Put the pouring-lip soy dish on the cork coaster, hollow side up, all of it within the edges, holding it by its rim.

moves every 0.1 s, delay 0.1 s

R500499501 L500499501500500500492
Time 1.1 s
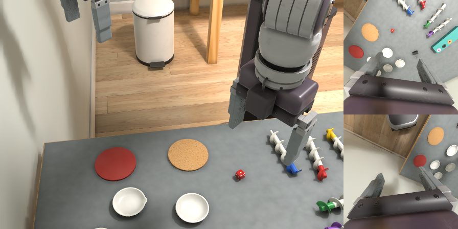C545 R456597403500600499571500430094e483492446 L532611343500600500571500429094e551493375

R500499501 L494503501
L484509502500501500500
L473515502
L464521503500502500500
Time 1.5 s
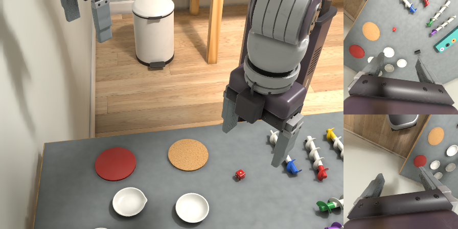C545 R456597403500600499571500430094e482492446 L528614343500600500570500429086e548495375

L459524503
L458525503500502501500
L458525502499502501500
L459526502499502501500
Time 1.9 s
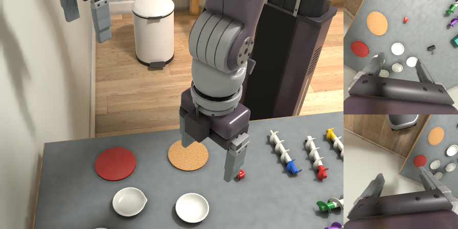C545 R456597403500600499571500430094e483492446 L510625344500600500568500427086e537507373

L460527503500503501500
L460528503
L461530502499502501500
L462532502499502501500
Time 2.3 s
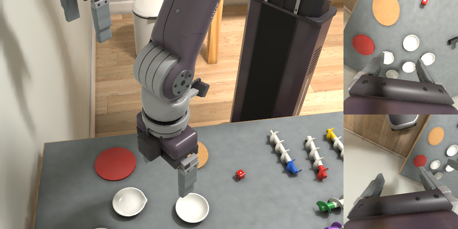C545 R456597403500600499571500430094e483492446 L493637344501600500566500425086e526522374

L465532502500502501500
L470532502500502501500
L477528501499502501500
L484522501
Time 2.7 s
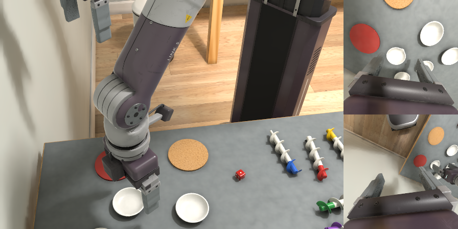C545 R456597403500600499571500430094e483492446 L479651345501600501564500423086e518542376

L492513501
hold
L500500500
hold
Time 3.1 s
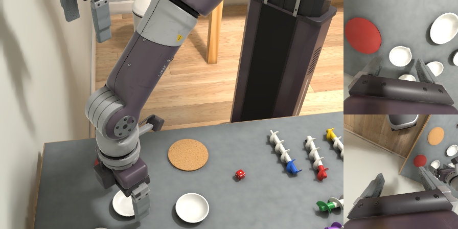C545 R456597403500600499571500430094e483492446 L476656345501600500563500423086e517552377

hold
L501505501500500501500
L501514502
L500516502500501501500
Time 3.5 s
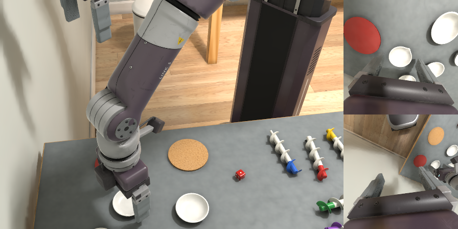C545 R456597403500600499571500430094e483492446 L476658345500600500563500423086e517553377

L500511501
L501504501
L501501501
hold
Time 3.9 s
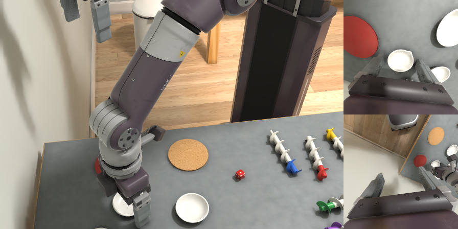C545 R456597403500600499571500430094e483492446 L476663345499600500563500422086e518559378

L501499501500500500475
hold
hold
hold
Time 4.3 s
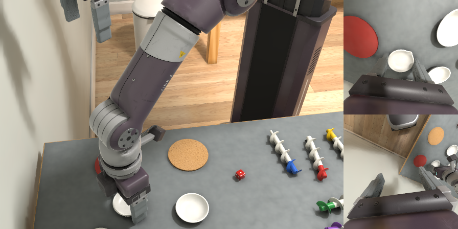C545 R456597403500600499571500430094e483492446 L476663345499600500563500422064e518560378

hold
L501494501500500500497
L501486501
L501478501
L501474501
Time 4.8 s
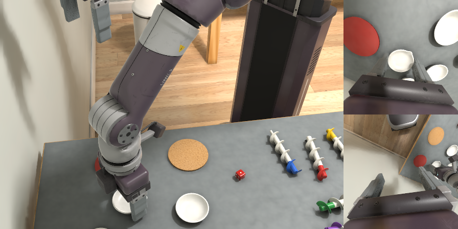C545 R456597403500600499571500430094e483492446 L476659345499600500563501422064e518556378

L501479501
L501489501
hold
hold
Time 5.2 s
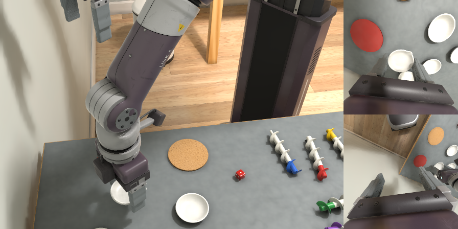C545 R456597403500600499571500430094e483492446 L476653345499600500562501422064e517548377

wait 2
L501498501
hold
L501498502
hold
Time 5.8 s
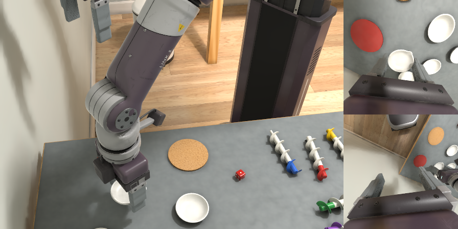C545 R456597403500600499571500430094e483492446 L476653345499600500562501422064e517548377

hold
L502498502
L508495508
L516491516
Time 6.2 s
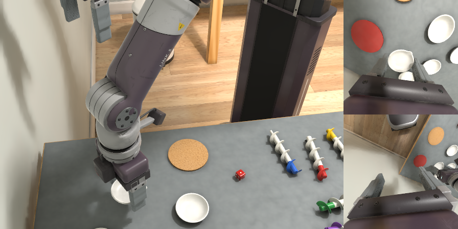C545 R456597403500600499571500430094e483492446 L476652346500600500563501422064e517547377

L525489527
L532489535
L535491538500499499500
L536495538
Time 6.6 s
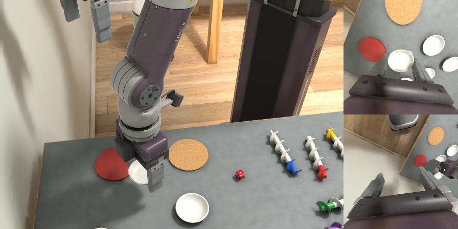C545 R456597403500600499571500430094e483492446 L485649356499600500562501422064e518533380

L536501538
L534507536
L527516529
L519523520
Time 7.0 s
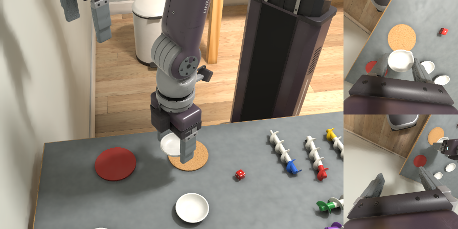C545 R456597403500600499571500430094e482492446 L500649372499600500563500423064e519525385

L510524511
L504520504
L501514501
L501508500
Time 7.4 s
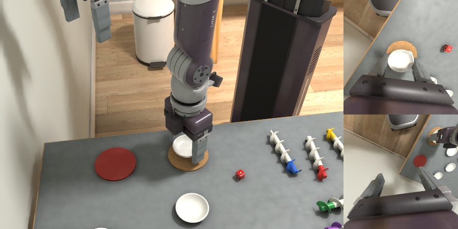C545 R456597403500600499571500430094e482492446 L505658377500600500563500422064e518533385

hold
L501500501
hold
hold
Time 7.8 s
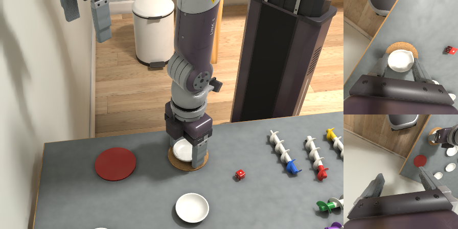C545 R456597403500600499571500430094e483492446 L505661377500600500563500423064e518535385

L500499500500500500530
hold
hold
L501499501
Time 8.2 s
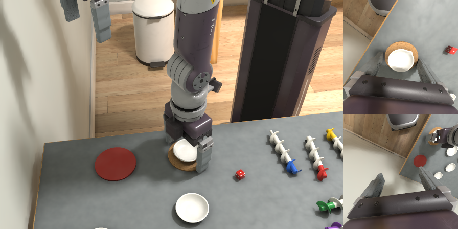C545 R456597403500600499571500430094e482492446 L505661377500600500563500423094e518535385

L501497501
L501486501
L501473501
L501459501
L501451501
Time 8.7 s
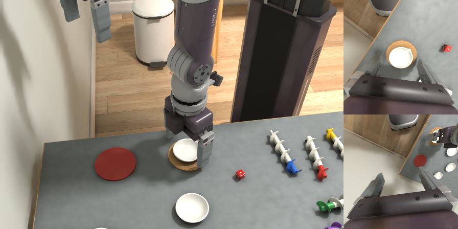C545 R456598403500600499571500430094e482492446 L505655377500600500563500423094e518529386

L501451501
L501458501
L500475501
L500491500
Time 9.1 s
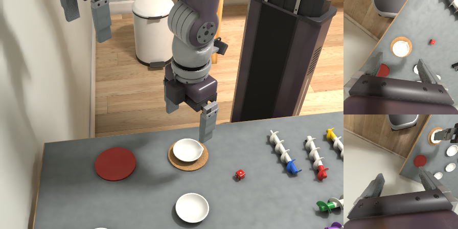C545 R456597403500600499571500430094e482492446 L505636377499600500563500422094e523511389

hold
hold
hold
hold
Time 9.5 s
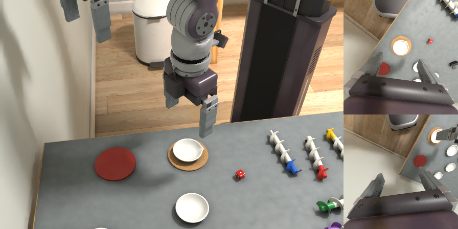C545 R456598403500600499571500430094e482492446 L505634377500600500563500423094e524509389

hold
hold
hold
hold
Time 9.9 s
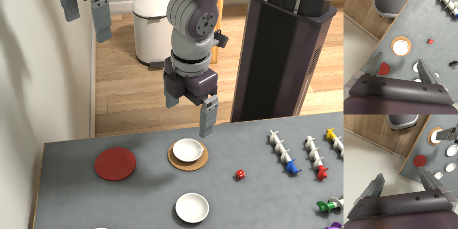C545 R456597403500600499571500430094e482492446 L505634377500600500563500423094e524509389

hold
hold
hold
hold
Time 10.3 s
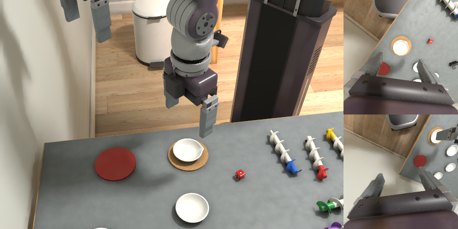C545 R456597403500600499571500430094e482492446 L505634377500600500563500423094e524509389

done
